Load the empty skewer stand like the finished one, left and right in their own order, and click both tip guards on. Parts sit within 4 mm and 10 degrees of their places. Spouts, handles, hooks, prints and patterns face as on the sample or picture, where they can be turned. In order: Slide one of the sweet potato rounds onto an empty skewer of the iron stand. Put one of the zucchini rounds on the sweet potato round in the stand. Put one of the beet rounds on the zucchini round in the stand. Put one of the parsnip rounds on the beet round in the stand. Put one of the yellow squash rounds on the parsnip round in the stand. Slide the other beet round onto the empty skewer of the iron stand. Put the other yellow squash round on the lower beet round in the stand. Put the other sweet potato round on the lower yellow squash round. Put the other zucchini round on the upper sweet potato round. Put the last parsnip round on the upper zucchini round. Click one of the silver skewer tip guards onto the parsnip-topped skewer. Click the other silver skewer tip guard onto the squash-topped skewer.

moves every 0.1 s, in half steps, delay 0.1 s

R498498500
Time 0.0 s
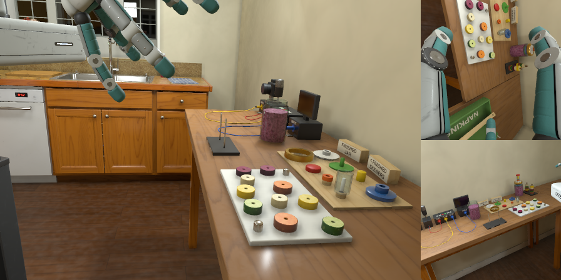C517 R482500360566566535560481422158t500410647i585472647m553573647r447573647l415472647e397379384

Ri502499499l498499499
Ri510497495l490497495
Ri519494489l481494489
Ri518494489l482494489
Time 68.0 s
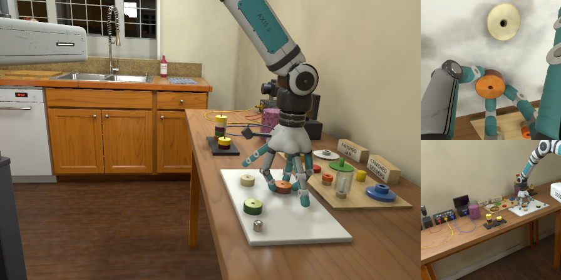C517 R548577417500600500589500545039t500472646i612464630m516522647r484522647l388464630e473446406

R491432511i494502505m481474480l506502505
R486418527t500533478i494502505l506502505
R475422550i494502505l506502505
R468438569i494502504l506502504
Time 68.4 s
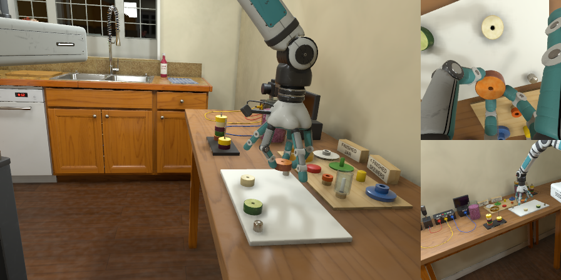C517 R546562422500600500589500545037t500473645i604466637m515521646r484522646l396466636e470435407

R463454581i494502504l506502504
R460464585l507502504
R460468587i495501503l507502504
R460468589
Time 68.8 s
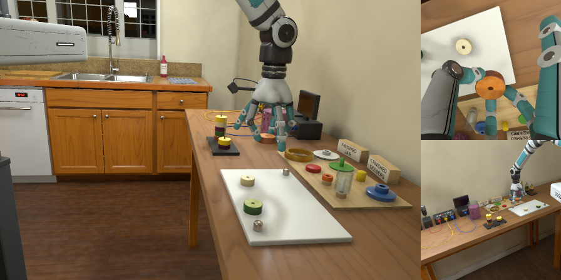C517 R538553440500600500589500545037t500473645i598468641m515521646r484522646l403469641e464426415

R458472589l505502503
R458476589
R460480591i498501501l503501501
R460484591
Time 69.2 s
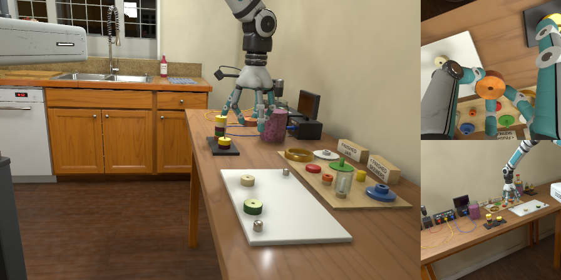C517 R529547461500600500589500545037t500473645i594469643m515521646r484522646l409471645e458422425

R458490591
R458496591i498501501l501500500
R460500587
R463500579
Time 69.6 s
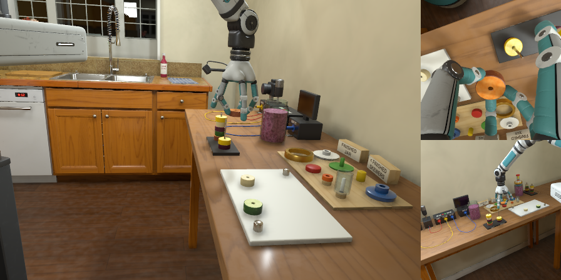C517 R521546481500600500589500545037t500473645i592470644m515521646r484522646l411471645e453422434

R471500560
R481500538
R488500519
hold
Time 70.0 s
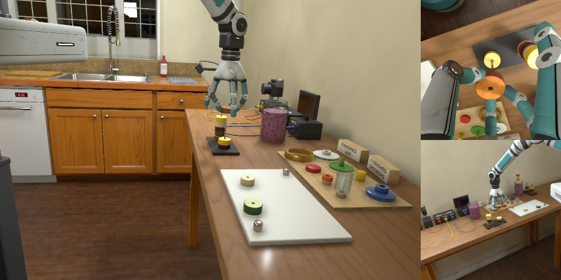C517 R516547494500600500589500545037t500473645i592470644m515521646r484522646l411471645e450425441

hold
hold
R498510498
R500524498
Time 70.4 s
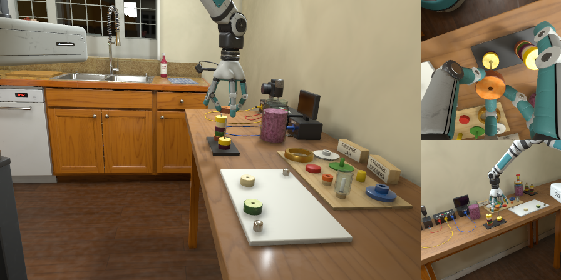C517 R515547494500600500589500545037t500473645i592470644m515521646r484522646l411471645e450425441

R500524498
R498516498
R496512498
R496514498i499500500m482474480r518474480
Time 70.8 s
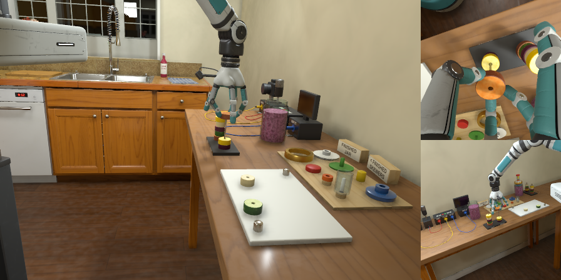C517 R516552494500600500589500545037t500473645i592470644m515521646r484522646l411471645e451429442

R496524500
R496540498i498500500m482474481
R496556498
R496568498m481475481r518476482
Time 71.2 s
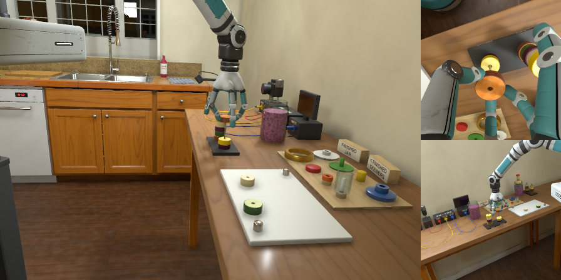C517 R516556494500600500589500545036t500473645i590471645m516520645r485521645l411471645e452431443

R496572498
R496568498
R496558496
R496544496
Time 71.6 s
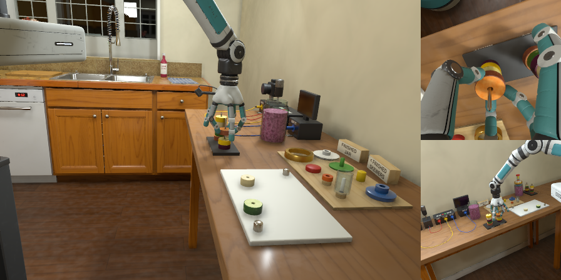C517 R516567494500600500589500545036t500473645i589471645m516520645r485521645l411471645e454439445

R496532498
hold
hold
hold
R496506496t500518491m490487492r510487493
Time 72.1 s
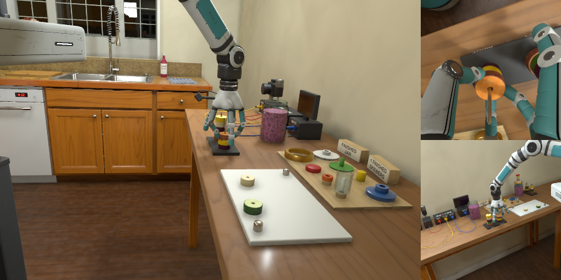C517 R516570494500600500589500545036t500473645i589471645m516520645r485521645l411471645e455442445

R496498496t500499500m500499500r500499500
R496494498m500499500r500499500
R496490498m499499500r500499500
R496470498m499500499r500500499
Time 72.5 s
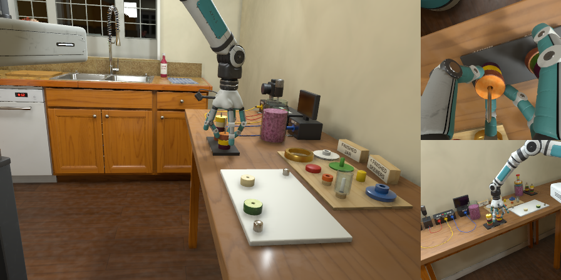C517 R516569494500600500589500545041t500470646i589471645m517522646r484522646l411471645e455441445

R496444498t500501499i502500499m500500499r500500499l498499499
R497420494t500499499m501502499r499502499
R497412486t500497501i511497494m503504501r498503501l489496494
R502428456i513496493m503504501r498503501l487496492
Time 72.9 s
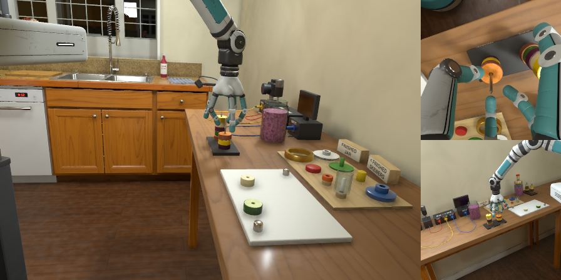C517 R516556493500600500589500545042t500470645i591471644m517522645r483523645l410470644e453433443

R507454422t500498501i516495490m502503501r498503501l484495490
R509480402r499502501l487496491
R507498398i509497493l490497492
R507508400i506498495m500501500l494498495
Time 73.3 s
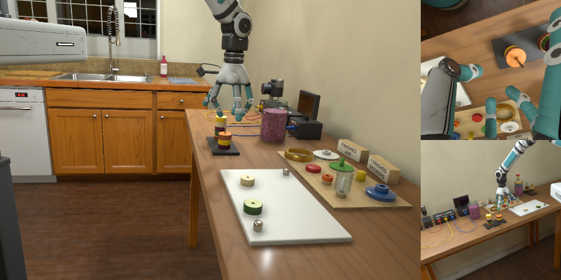C517 R518548476500600500589500545048t500468646i607465634m519526646r481526646l392465633e451421435

R509510400
R509510398i502499498
R507510398t500499500
R507510398
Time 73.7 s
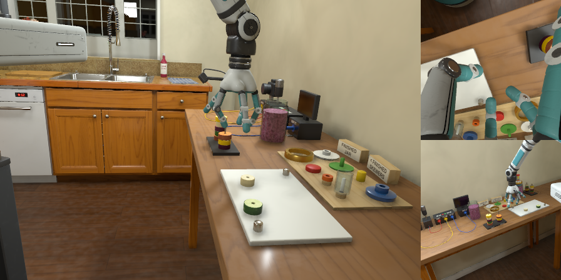C517 R520551454500600501589500545049t500468646i612464630m519526646r481526646l387463629e454416424

R507510398
R507514400
R507516400
R507520400
